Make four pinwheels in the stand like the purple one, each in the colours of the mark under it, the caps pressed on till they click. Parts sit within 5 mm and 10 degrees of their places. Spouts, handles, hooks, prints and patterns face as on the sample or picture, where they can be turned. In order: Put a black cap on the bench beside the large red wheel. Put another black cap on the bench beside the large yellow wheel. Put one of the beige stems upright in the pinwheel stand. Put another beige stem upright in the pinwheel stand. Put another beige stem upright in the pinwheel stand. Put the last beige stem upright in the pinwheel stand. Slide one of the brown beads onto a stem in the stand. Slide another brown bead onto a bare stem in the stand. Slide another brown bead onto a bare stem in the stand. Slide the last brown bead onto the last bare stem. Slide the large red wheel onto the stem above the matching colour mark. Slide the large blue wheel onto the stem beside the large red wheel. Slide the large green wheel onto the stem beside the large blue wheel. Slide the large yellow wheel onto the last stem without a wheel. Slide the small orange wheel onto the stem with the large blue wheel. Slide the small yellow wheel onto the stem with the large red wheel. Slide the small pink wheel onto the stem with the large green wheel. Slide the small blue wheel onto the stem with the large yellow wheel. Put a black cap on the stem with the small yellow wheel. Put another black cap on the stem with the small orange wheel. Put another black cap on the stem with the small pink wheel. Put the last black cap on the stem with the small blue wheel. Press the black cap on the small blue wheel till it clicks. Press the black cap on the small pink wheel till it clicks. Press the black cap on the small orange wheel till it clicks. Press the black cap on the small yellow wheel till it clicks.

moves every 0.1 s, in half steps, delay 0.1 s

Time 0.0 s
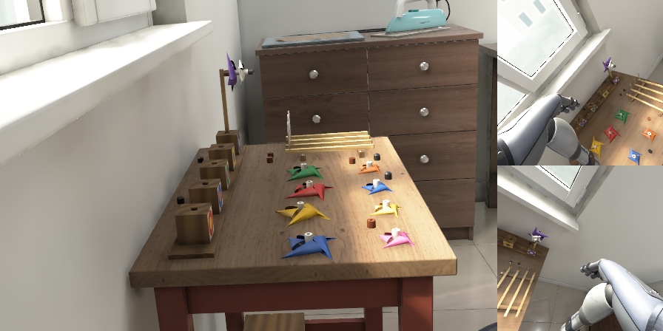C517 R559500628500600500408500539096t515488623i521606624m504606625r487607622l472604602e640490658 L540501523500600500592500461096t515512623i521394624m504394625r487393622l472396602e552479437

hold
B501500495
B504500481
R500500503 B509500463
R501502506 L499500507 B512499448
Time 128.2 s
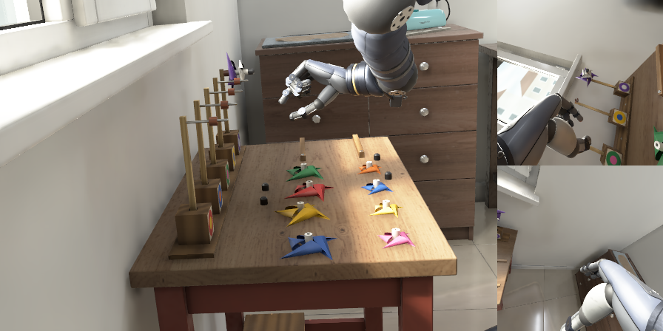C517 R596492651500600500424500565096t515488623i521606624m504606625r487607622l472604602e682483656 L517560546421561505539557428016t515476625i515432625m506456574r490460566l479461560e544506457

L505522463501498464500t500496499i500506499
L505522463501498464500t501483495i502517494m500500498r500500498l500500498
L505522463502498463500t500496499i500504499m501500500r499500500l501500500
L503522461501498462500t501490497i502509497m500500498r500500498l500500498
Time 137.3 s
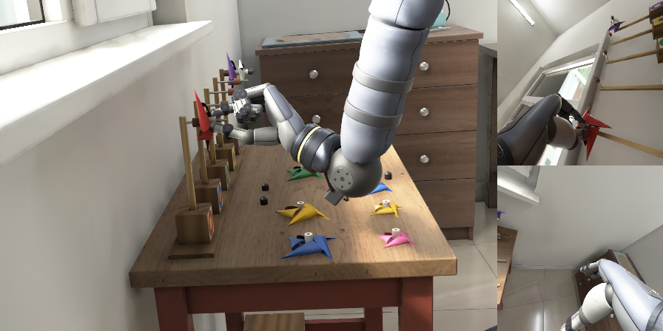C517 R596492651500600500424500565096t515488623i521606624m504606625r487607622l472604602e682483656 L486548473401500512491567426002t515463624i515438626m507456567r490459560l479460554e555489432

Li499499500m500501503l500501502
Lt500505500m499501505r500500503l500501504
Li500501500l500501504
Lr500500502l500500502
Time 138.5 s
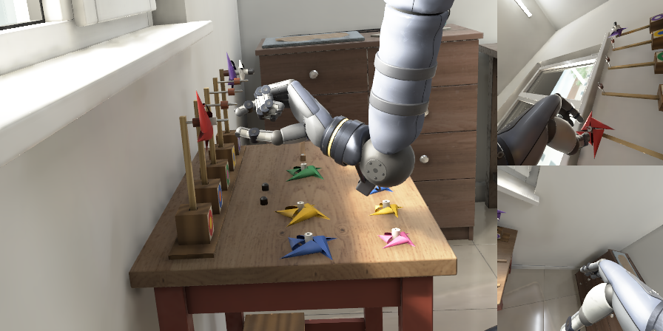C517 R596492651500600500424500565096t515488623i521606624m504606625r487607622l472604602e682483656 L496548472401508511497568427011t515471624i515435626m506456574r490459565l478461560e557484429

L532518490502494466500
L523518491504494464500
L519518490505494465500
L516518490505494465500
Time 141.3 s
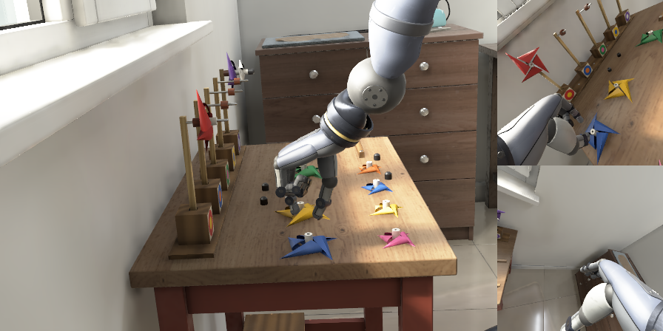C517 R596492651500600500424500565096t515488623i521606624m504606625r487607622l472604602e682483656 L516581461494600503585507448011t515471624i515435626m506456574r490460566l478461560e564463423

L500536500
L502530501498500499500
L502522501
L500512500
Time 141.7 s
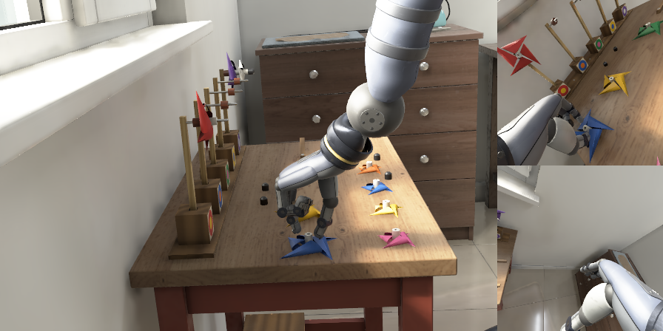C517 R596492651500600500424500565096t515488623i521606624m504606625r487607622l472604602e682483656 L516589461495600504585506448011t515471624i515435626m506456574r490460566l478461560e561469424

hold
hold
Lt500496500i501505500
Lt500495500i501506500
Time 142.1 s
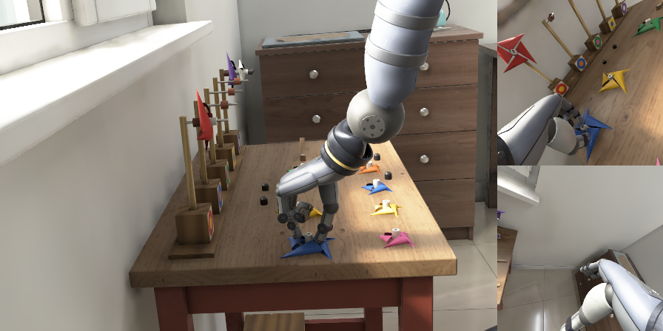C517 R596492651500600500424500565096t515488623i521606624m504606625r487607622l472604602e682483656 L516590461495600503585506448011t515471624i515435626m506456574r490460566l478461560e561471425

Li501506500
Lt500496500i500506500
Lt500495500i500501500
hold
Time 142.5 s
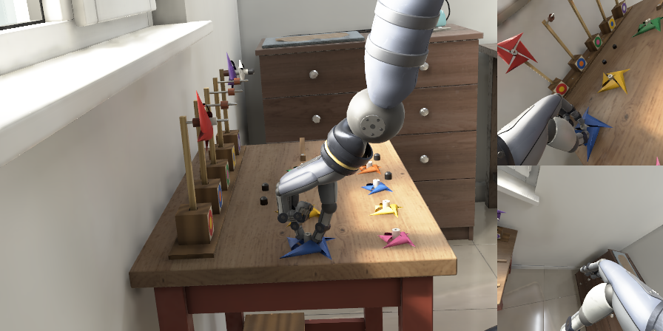C517 R596492651500600500424500565096t515488623i521606624m504606625r487607622l472604602e682483656 L516590461495600503585506448004t515467625i516440626m506456574r490460566l478461560e561471425

Lt500495500i500500499
Lt500494499
hold
Lt500495499i500503499
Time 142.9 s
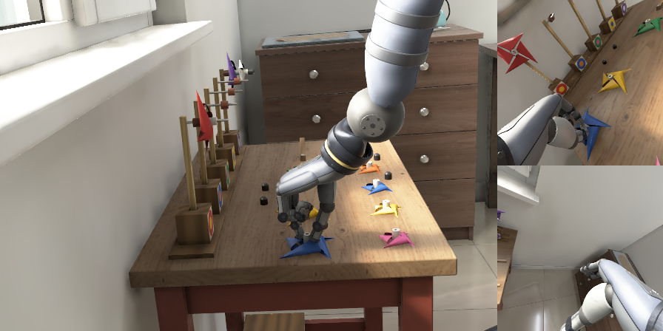C517 R596492651500600500424500565096t515488623i521606624m504606625r487607622l472604602e682483656 L516590461495600503585506448001t515463625i516439626m506456574r490460566l478461560e561470425

Lt500495498i501508498m500500499r500500499l501500499
Lt501493498i502511497m500500497r500500497l501500497
hold
Li501509497m500500497r500500497
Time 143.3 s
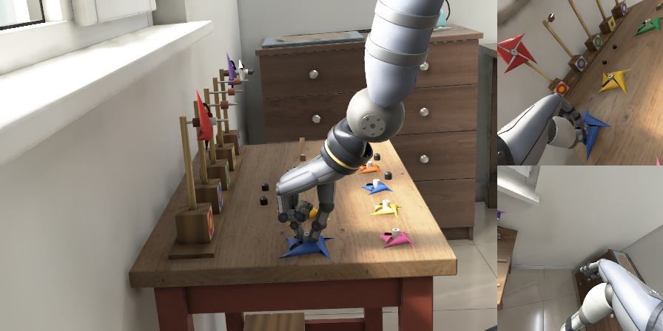C517 R596492651500600500424500565096t515488623i521606624m504606625r487607622l472604602e682483656 L516590461495600503585506448000t515462624i516439626m506456573r490460565l479461559e561470425

Lm500500497r500500497l500500497
Lm500500497
Lm500500497r500500497
L500498500500500503500m500500497r500499497l500499498
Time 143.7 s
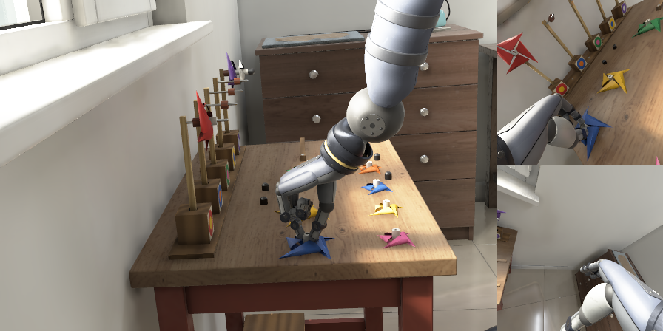C517 R596492651500600500424500565096t515488623i521606624m504606625r487607622l472604602e682483656 L516590461495600503585506448000t515462625i516440626m506456570r491460561l479461555e561470425

L503482500501500511500
L503462503502500520500t500492497i501508498m500500497
L503450513500502528500m500500497r499499499l500499499
L502448523499502536500
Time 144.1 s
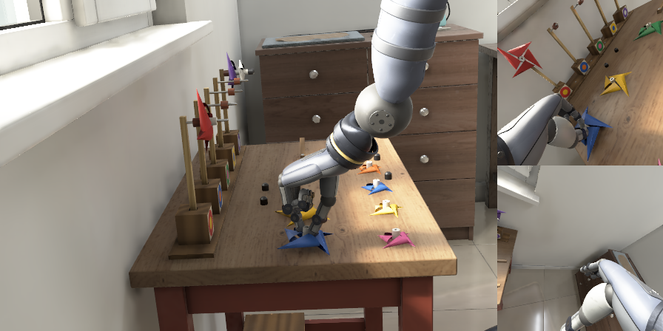C517 R596492651500600500424500565096t515488623i521606624m504606625r487607622l472604602e682483656 L516586461487599504584513448000t515462625i516440625m506455567r491459558l479460553e562468424

L500454528501502537500
L499460533502502538500
L499464536502502538500
L499466538502502538500
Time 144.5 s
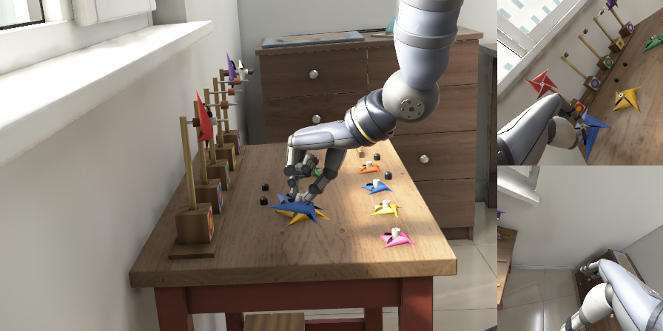C517 R596492651500600500424500565096t515488623i521606624m504606625r487607622l472604602e682483656 L515575467461592505577536447000t515462624i516440626m506455564r490459558l478459553e563466423

L500468541499502538500
L498470543499502538500
L496470543502502538500
L496472543502502538500
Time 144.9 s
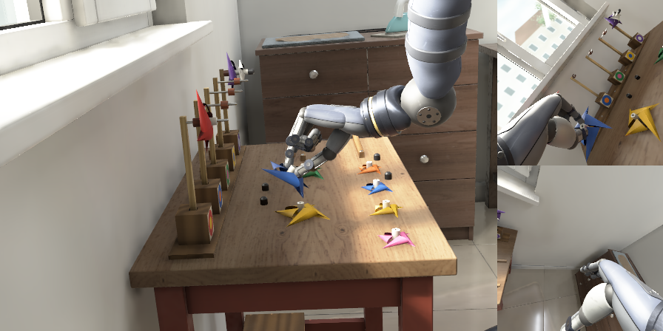C517 R596492651500600500424500565096t515488623i521606624m504606625r487607622l472604602e682483656 L514567476436577506563556446000t515462624i516440626m506455564r490459558l478459553e560472425

L496474543502502538500
L494474545499502538500
L494474545499502538500
L493474543502502538500
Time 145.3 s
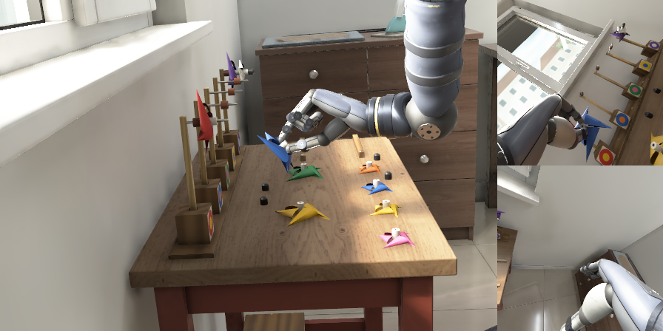C517 R596492651500600500424500565096t515488623i521606624m504606625r487607622l472604602e682483656 L513560485417555507543572446000t515462624i516440626m506455564r490459558l478459553e557482428

L491476542502502538500
L488476542499502538500
L487478541499502538500
L485478540501502537500
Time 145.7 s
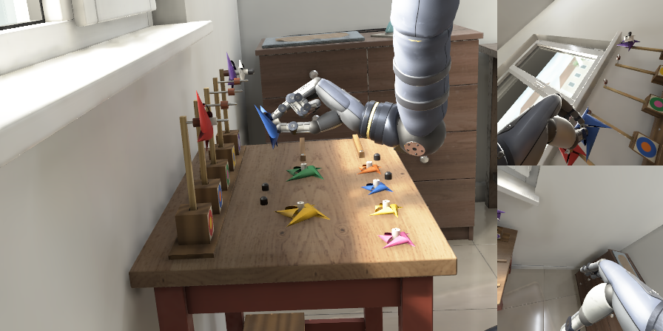C517 R596492651500600500424500565096t515488623i521606624m504606625r487607622l472604602e682483656 L510553495405529509520582446000t515462624i516440626m506455564r490459558l478459553e554492434

L479482535502502535500
L474486528502502533500
L473494517501502524500
L475500505500502516500
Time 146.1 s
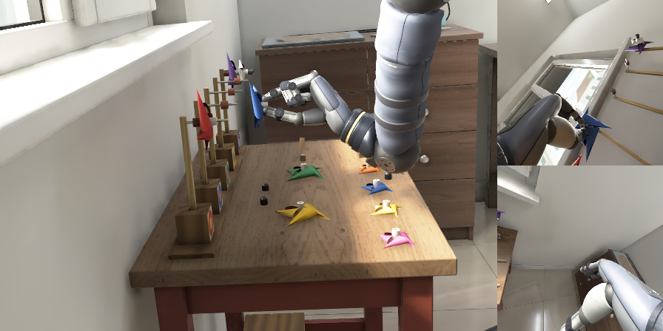C517 R596492651500600500424500565096t515488623i521606624m504606625r487607622l472604602e682483656 L506548503401502511496584447000t515462624i516440626m506455564r490459558l478459553e553501440

L484500500e493504512
L496498499500500503500
hold
hold
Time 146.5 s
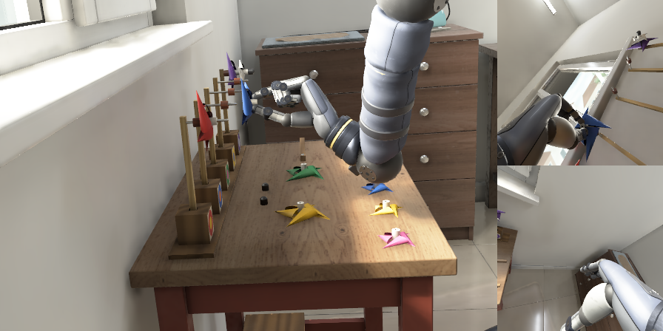C517 R596492651500600500424500565096t515488623i521606624m504606625r487607622l472604602e682483656 L502548503401495511489584447000t515462624i516440626m506455564r490459558l478459553e551503443

hold
hold
L500502500
hold
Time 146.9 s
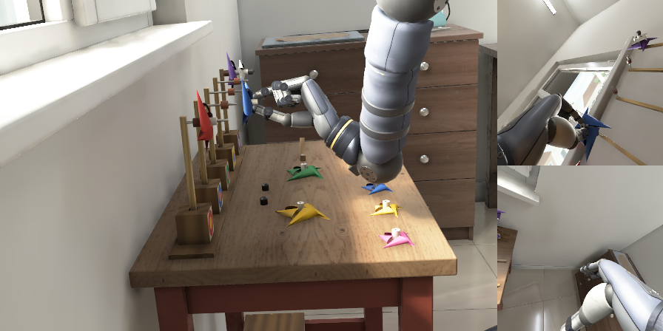C517 R596492651500600500424500565096t515488623i521606624m504606625r487607622l472604602e682483656 L502548503401495511489584447000t515462624i516440626m506455564r490459558l478459553e551503443

L500502500
hold
hold
Lt501493498r500499499
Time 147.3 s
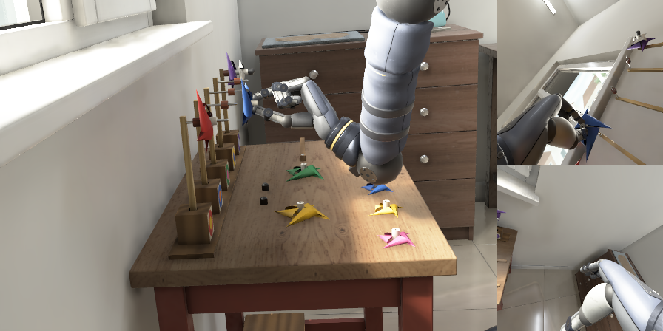C517 R596492651500600500424500565096t515488623i521606624m504606625r487607622l472604602e682483656 L502548503401495511489584447000t515462624i516440626m506455564r490459558l478459553e551503443

hold
hold
hold
hold
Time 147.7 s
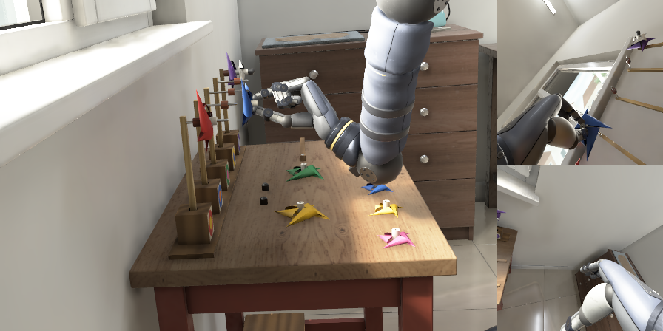C517 R596492651500600500424500565096t515488623i521606624m504606625r487607622l472604602e682483656 L502548503401495511489584447000t515462624i516440626m506455564r490458557l478459552e551503443

hold
L497498500498500496500
L492498501499500492500
L486496501501500493500
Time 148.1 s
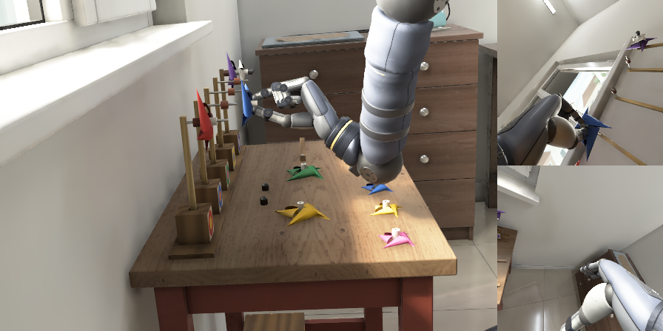C517 R596492651500600500424500565096t515488623i521606624m504606625r487607622l472604602e682483656 L502549503401495511490584447000t515462624i516441626m506455564r490458557l478459552e551503442

L483496502499502494500
L479498501
L473500501
L467500502
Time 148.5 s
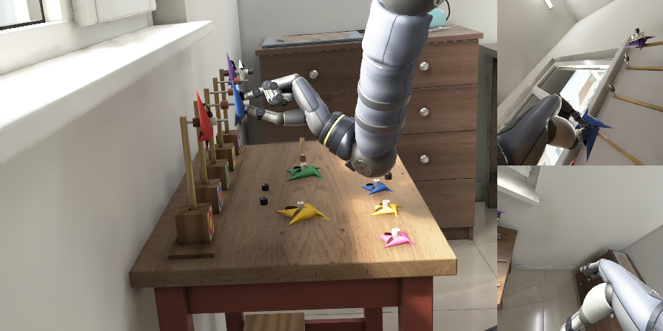C517 R596492651500600500424500565096t515488623i521606624m504606625r487607622l472604602e682483656 L498548504401500512494584446000t515462624i516440626m506455564r490458557l478459552e551501442

L463500504
L466500503
L475500502
L487500500
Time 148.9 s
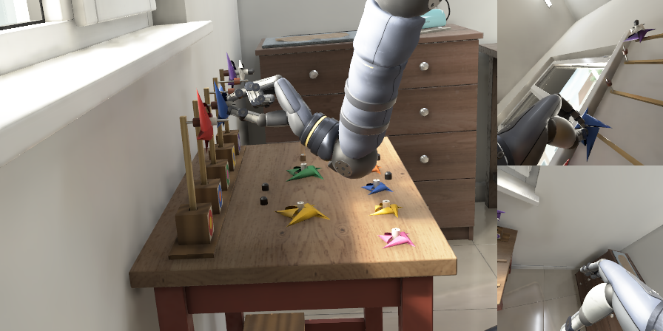C517 R596492651500600500424500565096t515488623i521606624m504606625r487607622l472604602e682483656 L491548504401500512494584446000t515462624i516440626m506455564r490458557l478459552e550501443

hold
hold
hold
hold
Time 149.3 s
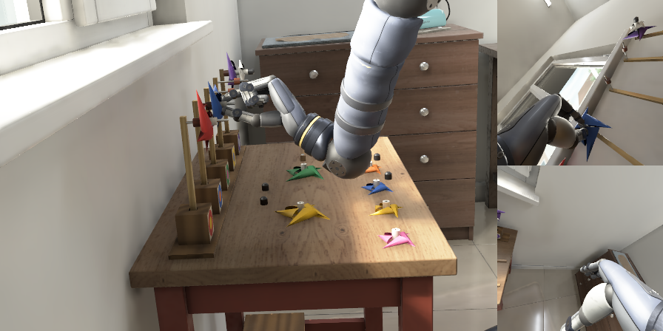C517 R596492651500600500424500565096t515488623i521606624m504606625r487607622l472604602e682483656 L489548504401500512494584446000t515462624i516440626m506455564r490458557l478459552e550502443

hold
hold
hold
hold
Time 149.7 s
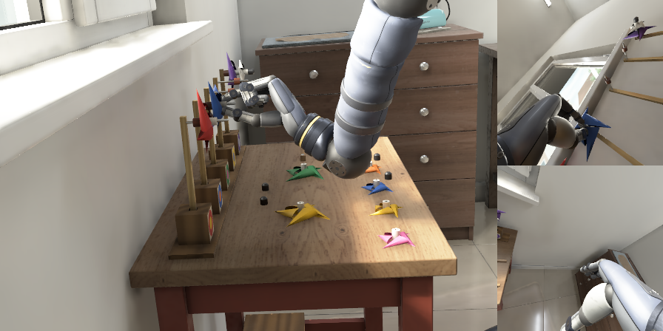C517 R596492651500600500424500565096t515488623i521606624m504606625r487607622l472604602e682483656 L489548504401500512494584446000t515462624i516440626m506455564r490458557l478459552e550502443

Lt501494498i501506498
L500502500t500498499i500502499
Lt500501500i500499500
Lt500503500i500498500
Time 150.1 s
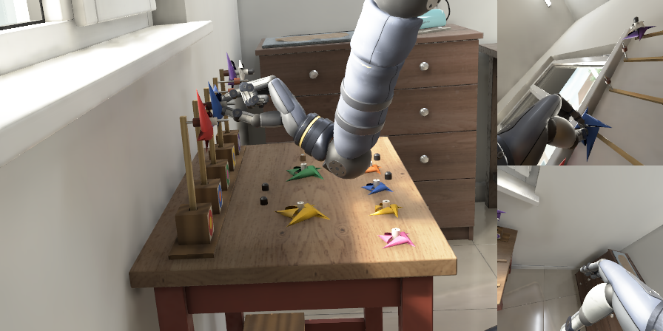C517 R596492651500600500424500565096t515488623i521606624m504606625r487607622l472604602e682483656 L489548504401500512494584446000t515462624i515440626m506455564r490458557l478459552e550502443

Lt500504500i500497500
Lt500505500i499496500
Lt500507500i499496500m500499503r500501504l500502502
Li499498500m500499504l501502503
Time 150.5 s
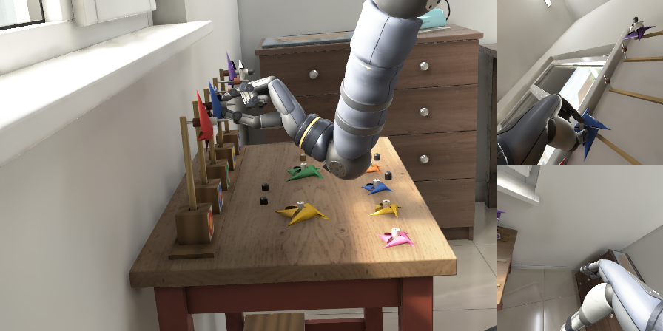C517 R596492651500600500424500565096t515488623i521606624m504606625r487607622l472604602e682483656 L489548504401500512494584446005t515466624i515436626m506455564r490458557l478459552e550502443

Lm500500505l501502503
Lm500502507r500500502l500500504
Lm500502505r500500502
Li500501499m500501504r500500502l500499503
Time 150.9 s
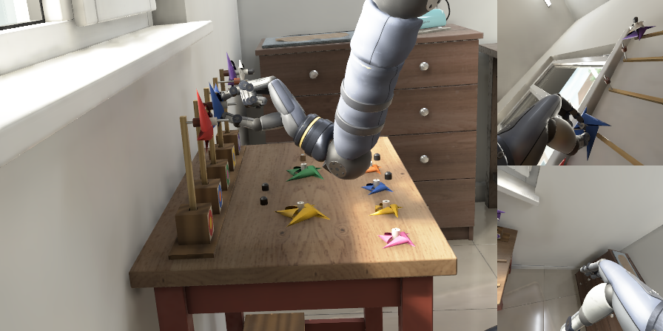C517 R596492651500600500424500565096t515488623i521606624m504606625r487607622l472604602e682483656 L489548504401500512494584446011t515471624i515434626m506456570r490459561l479461556e550502443

L506500499r500500502l501500502
L528498497501498496500i500501500r500500502
L554498498502498488500r500500502
L569502508502496478500
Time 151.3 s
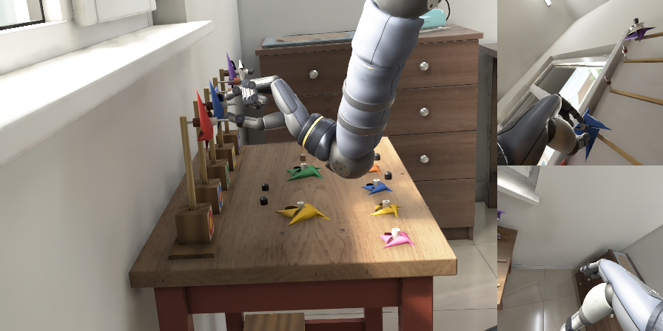C517 R596492651500600500424500565096t515488623i521606624m504606625r487607622l472604602e682483656 L492548504401502512495584446010t515471624i515435625m507457574r490459564l479461559e550501443

L572508520501496470500r500501501
L559514533501496464500r500501501
L541516542502494463500
L528520544502494463500
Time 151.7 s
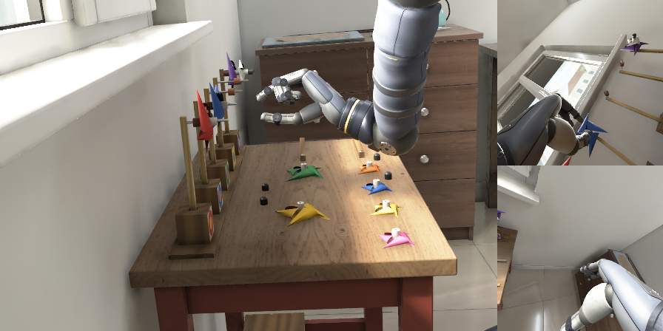C517 R596492651500600500424500565096t515488623i521606624m504606625r487607622l472604602e682483656 L506551508403523509515584447010t515471624i515435626m507457574r490460566l479461559e552499439

L523520548502494463500e490504515
L520520548503494461500
L517520548503496461500
L516522550502496463500
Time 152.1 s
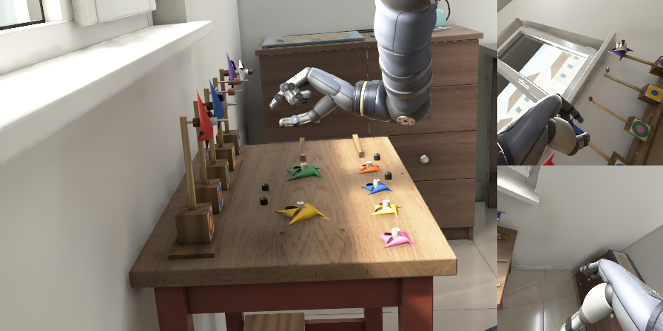C517 R596492651500600500424500565096t515488623i521606624m504606625r487607622l472604602e682483656 L512556518413549505541577450010t515471624i515435626m507457574r490460566l479461559e550500442

L513520550502494463500
L512520549502494463500
L510522547502494463500
L509524549503494461500
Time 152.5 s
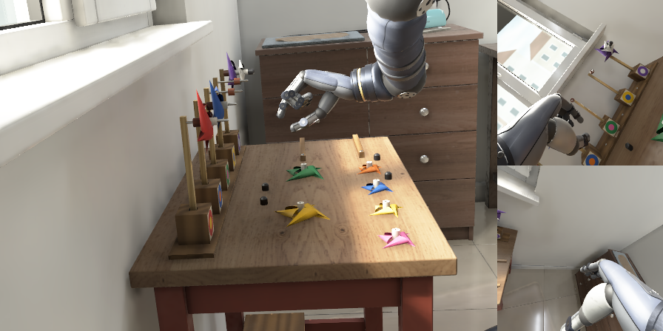C517 R596492651500600500424500565096t515488623i521606624m504606625r487607622l472604602e682483656 L516562529430572502563562454010t515471624i515435626m507457574r490460566l479461559e548503447

L510524547503494461500
L509524546502496463500e483506533
L509526546502496463500e484504536
L507528545503494461500
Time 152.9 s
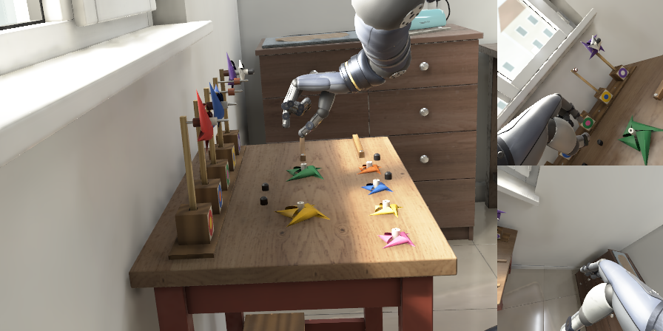C517 R596492651500600500424500565096t515488623i521606624m504606625r487607622l472604602e682483656 L519568539454589501580542458010t515471624i515435626m507457574r490460566l479461559e545506454

L510530542503494461500
L508532538501494464500
L505532532501494467500
L502530520502496476500
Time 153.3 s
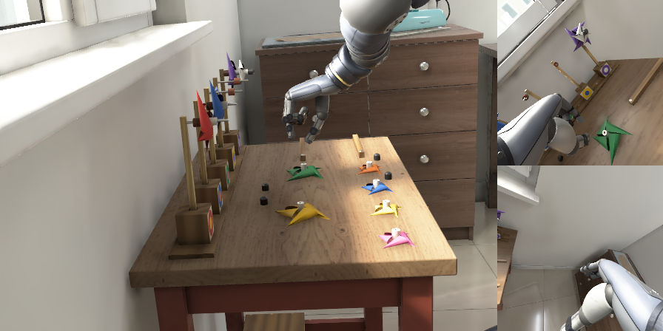C517 R596492651500600500424500565096t515488623i521606624m504606625r487607622l472604602e682483656 L522575549480598501591519462010t515471624i515435626m507457574r490460566l479461559e543508462

L499522507503498484500
L500512500
hold
L500500500500500500500
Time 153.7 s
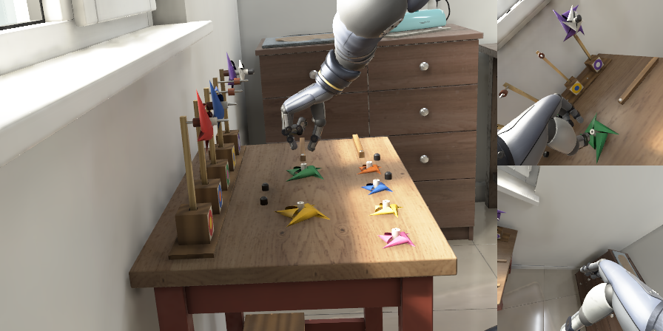C517 R596492651500600500424500565096t515488623i521606624m504606625r487607622l472604602e682483656 L522580551494600502593507464010t515471624i515435626m507457574r490460566l479461559e543509464

hold
hold
hold
L501514498500502500500
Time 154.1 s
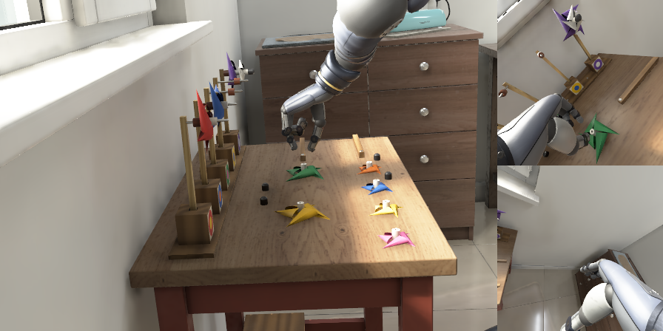C517 R596492651500600500424500565096t515488623i521606624m504606625r487607622l472604602e682483656 L522580551494600502593506464010t515471624i515435626m507457574r490460566l479461559e543509464

L501528498500504500500
L500536500
L500536500
L500530500
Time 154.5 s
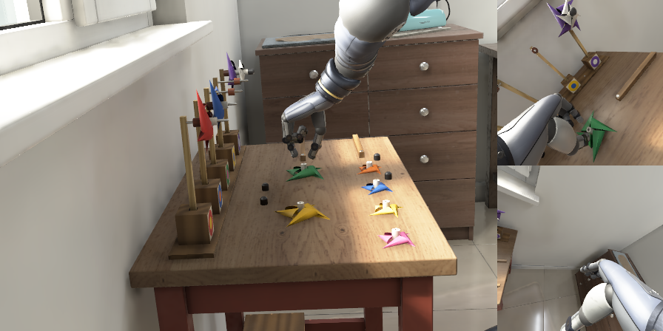C517 R596492651500600500424500565096t515488623i521606624m504606625r487607622l472604602e682483656 L522585551494600502592506462010t515471624i515435626m507457574r490460566l479461559e544511464

L500522500e499504507
hold
L500502500
hold
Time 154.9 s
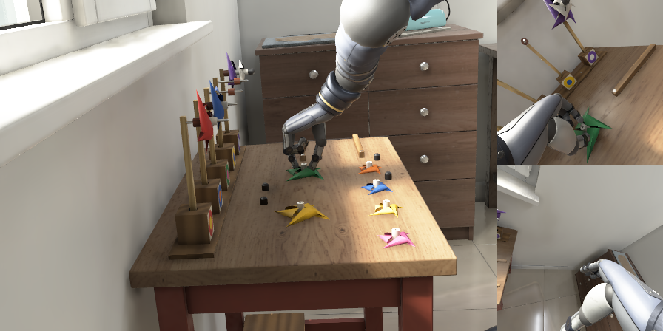C517 R596492651500600500424500565096t515488623i521606624m504606625r487607622l472604602e682483656 L522590551494600502592507462010t515471624i515435626m507457574r490460566l479461559e544512466

Lt500495500i501506500
hold
Li501507500
Lt500495500i500507500
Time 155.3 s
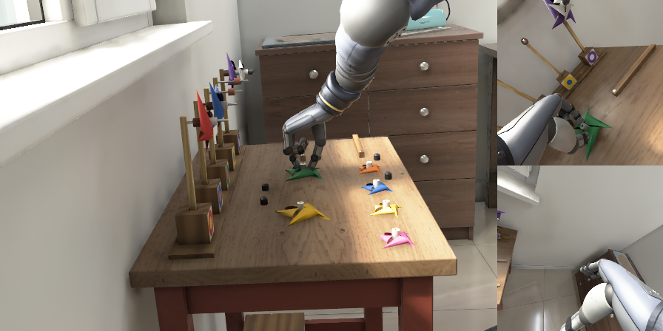C517 R596492651500600500424500565096t515488623i521606624m504606625r487607622l472604602e682483656 L522590551494600502592507462007t515470624i515438626m507457574r490460566l479461559e544512466

Li500502499
Lt500495500
Lt500494500
Lt500493499
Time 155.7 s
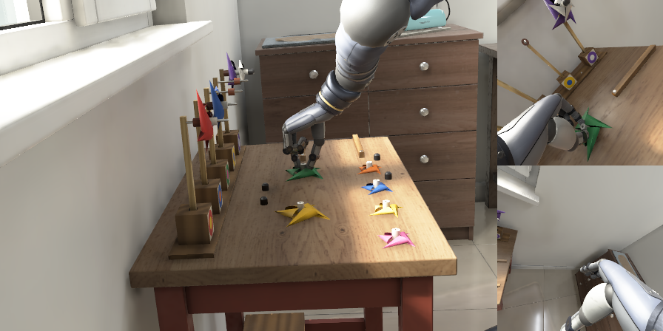C517 R596492651500600500424500565096t515488623i521606624m504606625r487607622l472604602e682483656 L522590551494600502592506462003t515466625i515440626m507457574r490460566l479461559e544512466

Lt500492499
Lt501495498i501504499
Lt501492498i501508498m500500498r500500498l500500499
Lt501492497i502510497m500500497r500500497l500500497
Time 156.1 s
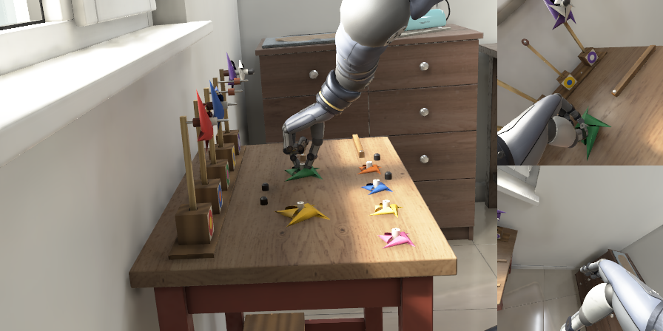C517 R596492651500600500424500565096t515488623i521606624m504606625r487607622l472604602e682483656 L523590551494600502592506462000t515462625i515438626m507457574r490460566l479461559e544512466

Lm500500497
Lm500500497r500500497
Lm500500497r500500497l501499498
hold
